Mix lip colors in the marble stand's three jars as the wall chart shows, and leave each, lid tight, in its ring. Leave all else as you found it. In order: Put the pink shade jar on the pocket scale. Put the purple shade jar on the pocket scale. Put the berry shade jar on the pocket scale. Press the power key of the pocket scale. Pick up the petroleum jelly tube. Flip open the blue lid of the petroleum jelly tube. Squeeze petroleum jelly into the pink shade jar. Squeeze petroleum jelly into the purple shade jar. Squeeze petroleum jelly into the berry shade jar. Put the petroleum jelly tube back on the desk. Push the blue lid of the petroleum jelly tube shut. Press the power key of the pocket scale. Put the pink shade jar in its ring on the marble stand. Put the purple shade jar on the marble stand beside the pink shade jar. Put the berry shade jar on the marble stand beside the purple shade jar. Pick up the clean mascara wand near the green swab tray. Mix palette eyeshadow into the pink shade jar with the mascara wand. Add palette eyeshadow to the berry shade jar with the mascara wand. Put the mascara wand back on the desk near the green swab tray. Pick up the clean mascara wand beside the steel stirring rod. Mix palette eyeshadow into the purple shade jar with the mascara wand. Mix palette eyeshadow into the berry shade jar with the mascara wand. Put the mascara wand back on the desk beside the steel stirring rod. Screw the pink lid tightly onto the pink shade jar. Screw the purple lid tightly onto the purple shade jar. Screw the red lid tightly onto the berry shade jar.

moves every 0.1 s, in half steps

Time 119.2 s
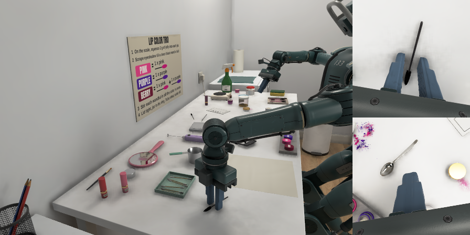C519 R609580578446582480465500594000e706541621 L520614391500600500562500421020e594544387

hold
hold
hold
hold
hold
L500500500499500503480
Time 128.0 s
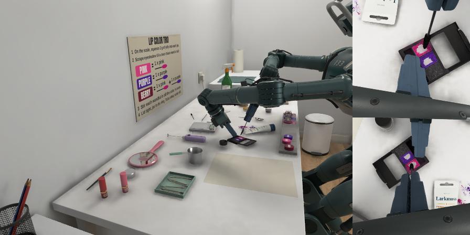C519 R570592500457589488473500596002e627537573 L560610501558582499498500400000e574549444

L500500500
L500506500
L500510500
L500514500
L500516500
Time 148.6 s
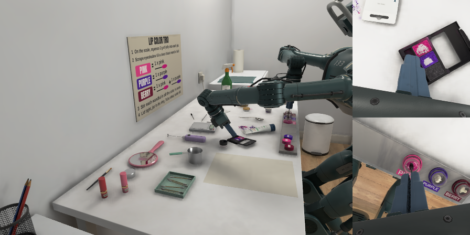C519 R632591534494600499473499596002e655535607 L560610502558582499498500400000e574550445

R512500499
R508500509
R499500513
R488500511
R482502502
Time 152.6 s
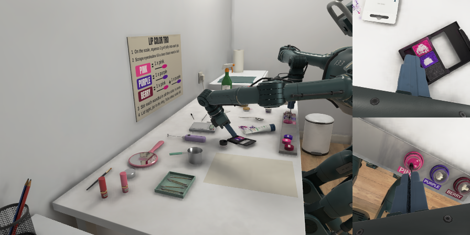C519 R634591534494600499473499596002e655534607 L560610502558582499498500400000e574550445

R501500519
R486502512
R478502500
R487500487
R499500481
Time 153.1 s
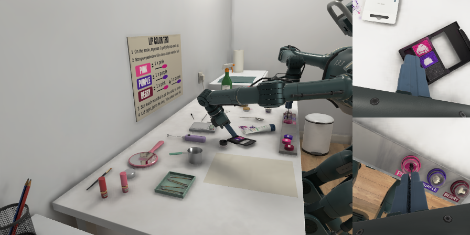C519 R631591534494600499473499596002e655535607 L560610502558582499498500400000e574550445

R511500488
R517500501
R511500512
R498500518e522496514
R488502511
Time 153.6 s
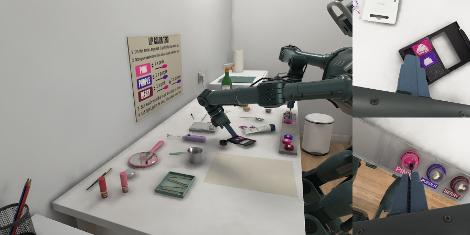C519 R633591536494600499473500596002e657534608 L560610502558582499498500400000e574550445

R483502499
R489500491
R497500488 L501514497
R506500491
R512500499
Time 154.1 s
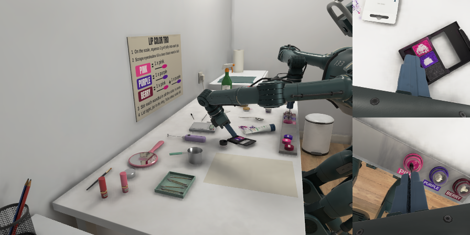C519 R633591534494600499473499596002e655534607 L560610502558582499498500400000e574550445

R506500508
R499500513
R497502509
hold
hold
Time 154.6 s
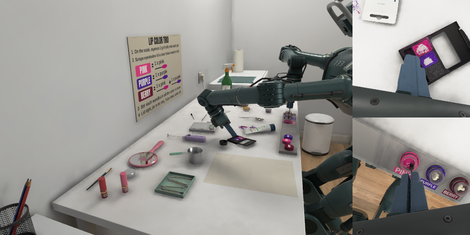C519 R633591536494600499473499596002e657534608 L560610502558582499498500400000e574550445

R500500500
hold
hold
R496494498
R494482494
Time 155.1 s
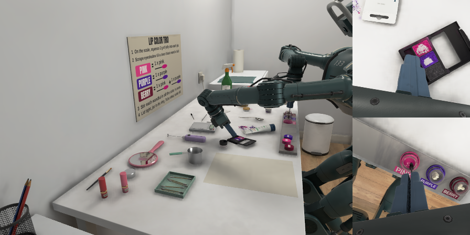C519 R633590536494600499473499596002e657534608 L560610502558582499498500400000e574550445

R491460494
R483446489498500501500
R452462472497500509500
R416484453496500515500
R397502443493500519500e443498454 L502516499
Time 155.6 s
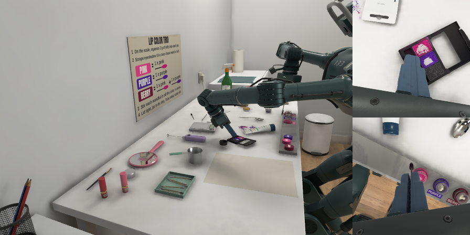C519 R620581528486599497473500596002e651529603 L560610502558582499498500400000e574550445

R394510441493500522500e446500452
R392512439494500523500
R391512438494500523500
R392512439491500523500
R391512441491500523500 L501514497
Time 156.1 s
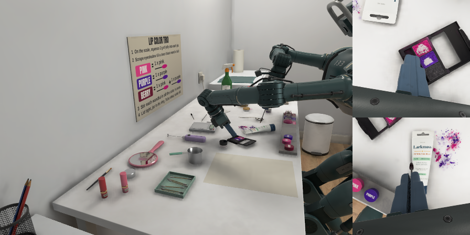C519 R592584512467594490473501596002e637531589 L560610502558582499498500400000e574550445

R391512441494500523500
R397514443494500523500
R423528457495500518500
R451544473495500511500
R475544488
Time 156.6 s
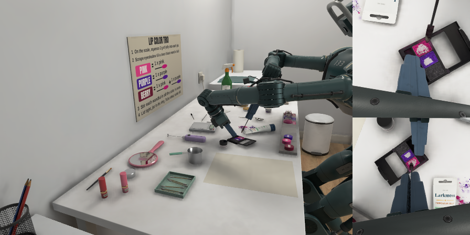C519 R571591500454588486473501596002e628538576 L560610502558582499498500400000e574550445

R491532497499500503500
R500518500
hold
hold
hold
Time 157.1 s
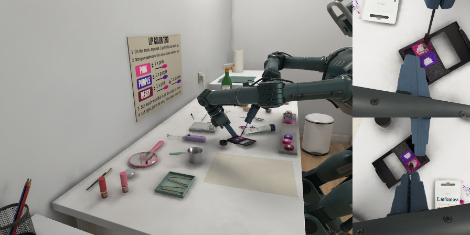C519 R571594500453587487473500596002e628540575 L560610502558582499498500400000e574550445

hold
hold
R498502501
R498504501
R498508501
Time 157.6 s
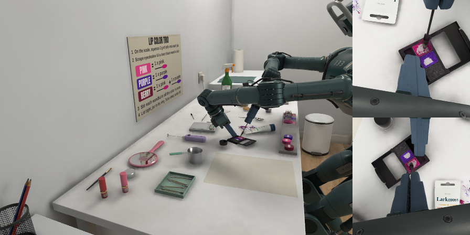C519 R571594500453587487473500596002e628540575 L560610502558582499498500400000e574550445

R498510501
R497512499
R497512499
R498512501
R498502501
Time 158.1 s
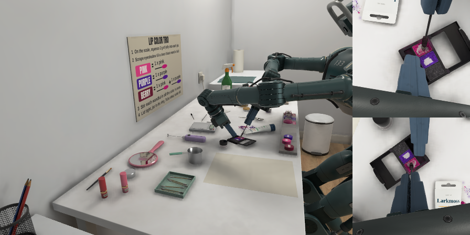C519 R571596500453587486473500596002e628541575 L560610502557582499498500400000e574550445

hold
hold
hold
hold
hold
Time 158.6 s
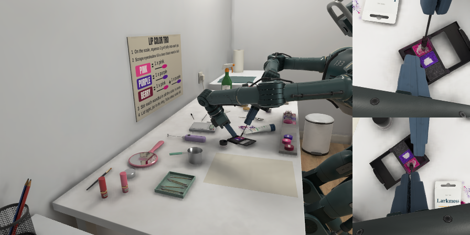C519 R571596500453587487473500596002e628541575 L560610502558582499498500400000e574550445

hold
R499502498
R495502496
R494502492
R503502486
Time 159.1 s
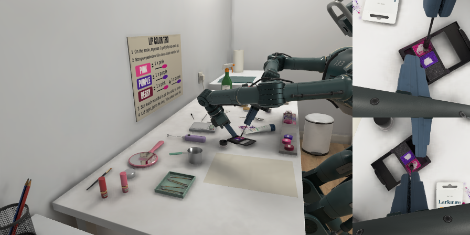C519 R570596499453587487473500596002e627541574 L560610502558582499498500400000e574550445

R511502488
R514502500
R511502509
R498502516
R489504517
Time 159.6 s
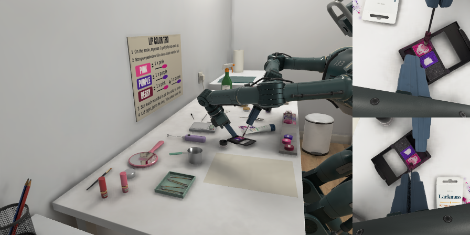C519 R572596500453587487473500596002e628541576 L560610502558582499498500400000e574550445

R486504519
R484504516
R481504503
R484504491
R497502485 L502516499
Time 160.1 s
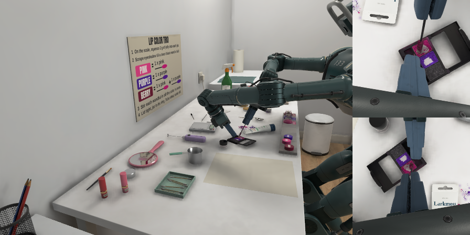C519 R569596501453587487473500596002e628542576 L560610502558582499498500400000e574550445

R507502486
R508502490
hold
hold
hold
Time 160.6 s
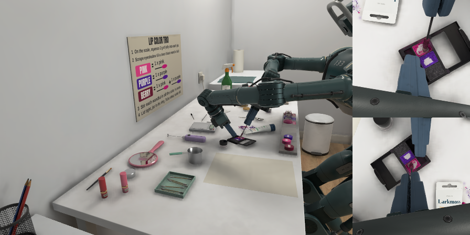C519 R570596500453587487473500596002e627542575 L560610502558582499498500400000e574550445

hold
hold
R497502499
R496502498
R500502493
